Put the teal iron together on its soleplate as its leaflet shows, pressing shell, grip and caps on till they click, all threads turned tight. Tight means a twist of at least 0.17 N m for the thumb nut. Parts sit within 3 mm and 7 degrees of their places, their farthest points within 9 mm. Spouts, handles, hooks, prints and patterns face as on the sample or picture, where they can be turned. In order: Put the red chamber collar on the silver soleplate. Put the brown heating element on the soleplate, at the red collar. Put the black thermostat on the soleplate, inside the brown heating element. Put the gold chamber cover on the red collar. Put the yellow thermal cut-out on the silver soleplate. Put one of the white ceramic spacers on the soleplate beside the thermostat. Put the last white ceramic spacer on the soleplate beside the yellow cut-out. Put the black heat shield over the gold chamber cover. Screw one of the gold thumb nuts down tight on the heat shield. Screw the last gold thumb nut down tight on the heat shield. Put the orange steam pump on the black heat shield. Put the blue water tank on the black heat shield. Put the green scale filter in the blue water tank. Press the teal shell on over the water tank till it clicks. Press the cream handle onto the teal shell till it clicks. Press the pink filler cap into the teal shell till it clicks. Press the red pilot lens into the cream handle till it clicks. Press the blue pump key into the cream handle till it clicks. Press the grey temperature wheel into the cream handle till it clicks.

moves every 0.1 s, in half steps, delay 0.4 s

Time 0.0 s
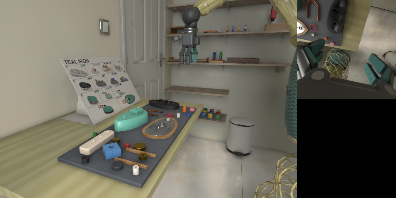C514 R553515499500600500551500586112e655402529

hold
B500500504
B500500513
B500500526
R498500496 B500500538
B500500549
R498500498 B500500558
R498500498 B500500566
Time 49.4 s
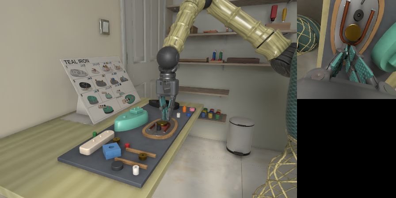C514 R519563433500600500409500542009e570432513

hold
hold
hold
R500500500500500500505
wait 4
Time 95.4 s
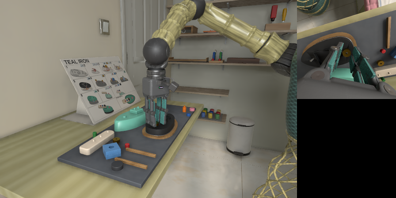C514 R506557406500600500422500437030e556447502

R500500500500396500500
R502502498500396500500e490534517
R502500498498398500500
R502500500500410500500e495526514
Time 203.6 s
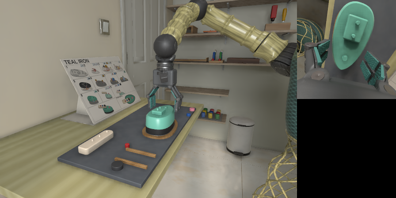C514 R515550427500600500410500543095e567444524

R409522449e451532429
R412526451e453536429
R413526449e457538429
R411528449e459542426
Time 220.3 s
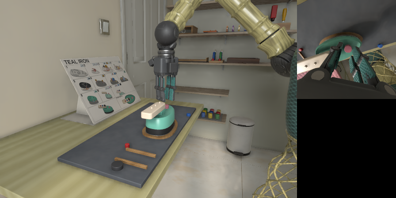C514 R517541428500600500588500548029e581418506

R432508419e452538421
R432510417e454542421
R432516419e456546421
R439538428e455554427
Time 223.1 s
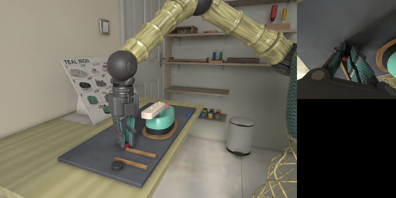C514 R481567387500600500587500549014e551449463

R500488500
R502474500
R502450500e511478511
R502430500e517470516
R504412502e523462516
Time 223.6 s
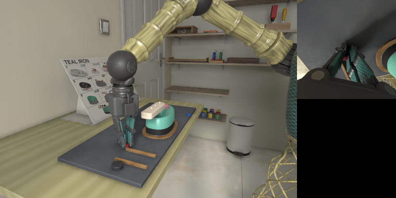C514 R481566387500600500587500549013e551449463

R510406505e528454521
R528412521500496500500e533448535
R547426537500492500500e539444550
R564450548500490498500e542448560
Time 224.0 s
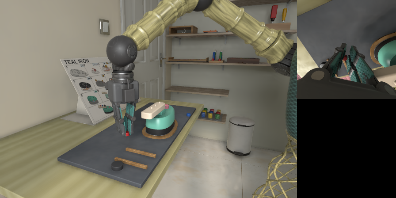C514 R481557387500600500587500549013e553444465

R569472553500490498500e538456564
R558496544500492498500e529470553
R541510532500494498500e517486534
R523516516502496498500e504496517
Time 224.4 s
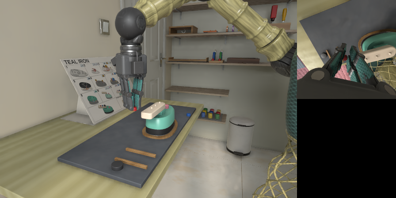C514 R489536393499600500585501552013e561432473

R510514505
hold
hold
hold
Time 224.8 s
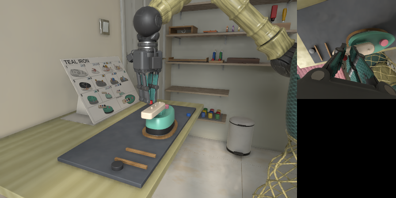C514 R500536401500600500582500557013e568425484

R500502500
R498504500
R498508500
R500512500
R502514502
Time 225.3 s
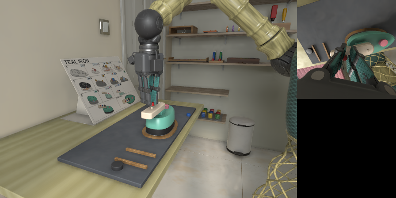C514 R500537402500600500582500557013e567425485

R502512504
R503514508
R505518511
R505518511
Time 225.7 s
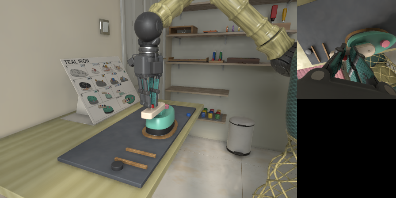C514 R500539402500600500582500557013e567426484

R505518511
hold
hold
R507524515
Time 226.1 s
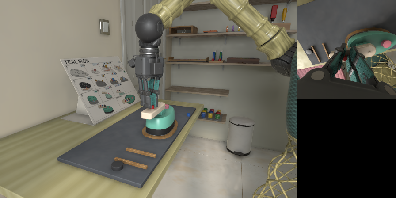C514 R500540402499600498582502557013e567426485

R508530519
hold
hold
R505520511
R502510504
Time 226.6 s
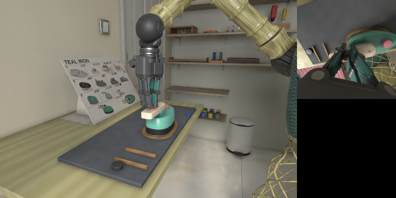C514 R501540402499600497582502557013e567426486

R500506502e495506487
R498502500
hold
R500502502502500500510
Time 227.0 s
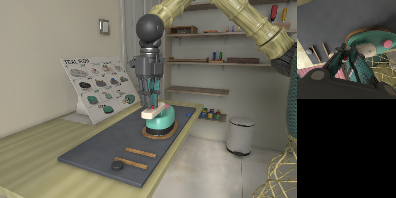C514 R501540402499600497583502556013e567426486

R500502500500500500507
hold
hold
hold
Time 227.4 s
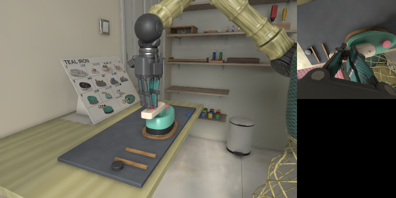C514 R500540402500600500582500557013e567426485

R500498500
hold
hold
hold
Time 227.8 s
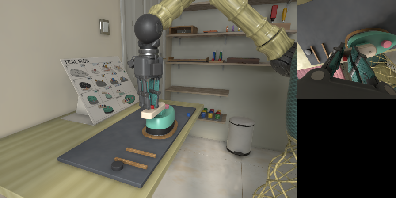C514 R500540402500600500582500557020e566427485

R502490500
R504478504500498500510
R516470520500492500500
R532472539500484500500
R548486559500476500500e529486571
R557504574500472500500e530492585
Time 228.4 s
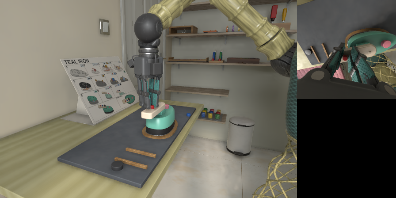C514 R500539402500600500582500557020e567426485

R561518578500470500500e530498587
R561520578502468500500e530502585
R563522579502468498500e530506585
R563522579500470498500e534510586
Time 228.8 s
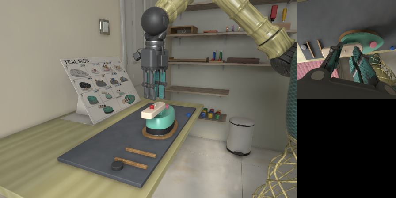C514 R507534410500600500575500566030e572422495

R561522578500470498500e536514584
R561522578502470498500e538516584
R561526576502470498500e538520582
R559536574502472498500e535526578
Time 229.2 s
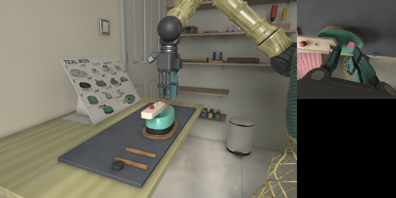C514 R519538425499600500559501580030e579422514

R550552563500476500500
R537566548500480500500
R520564526502488498500e487524513
R507552507e474518495
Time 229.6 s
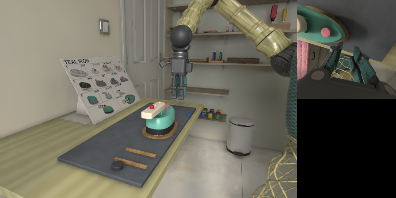C514 R532543442500600500539501592030e588426533

R502536500e479510490
R500518500e489504493
R500506500
hold
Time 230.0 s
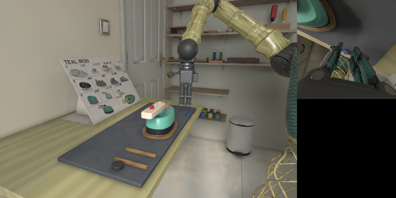C514 R542556455500600499522501597030e590432543

R500500498
hold
hold
hold
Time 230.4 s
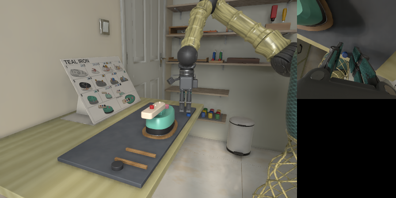C514 R542562455500600500522500597030e587434542

R500512500
R502522500
R502522500
R500516500
R500508500
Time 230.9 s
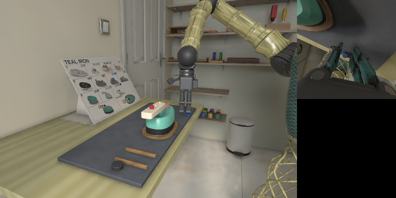C514 R542562455500600500522500597030e587434541

hold
hold
R500500498500500500478
hold
